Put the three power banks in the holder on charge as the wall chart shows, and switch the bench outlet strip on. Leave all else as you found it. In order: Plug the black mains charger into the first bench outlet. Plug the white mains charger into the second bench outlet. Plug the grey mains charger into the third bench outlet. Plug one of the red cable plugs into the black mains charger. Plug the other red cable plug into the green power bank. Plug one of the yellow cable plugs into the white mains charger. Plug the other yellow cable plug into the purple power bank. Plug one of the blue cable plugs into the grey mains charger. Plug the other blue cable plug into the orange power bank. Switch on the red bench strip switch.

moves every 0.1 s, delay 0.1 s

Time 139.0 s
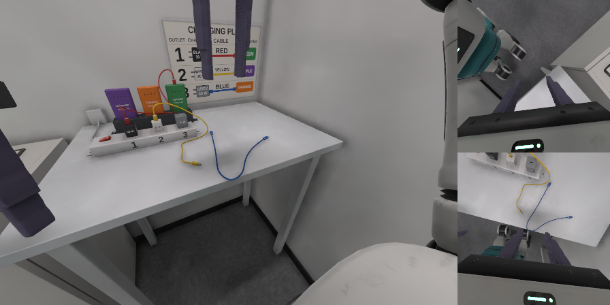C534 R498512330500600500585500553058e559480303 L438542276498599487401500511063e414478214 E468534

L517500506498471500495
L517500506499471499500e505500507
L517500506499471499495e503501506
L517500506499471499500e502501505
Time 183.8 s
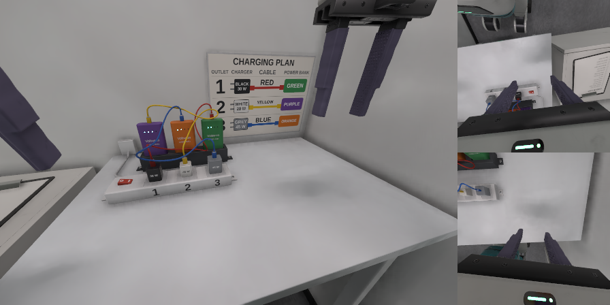C526 R548516318500600499600500506059e587483265 L441521282493597524403499475090e387492238 E497526

done
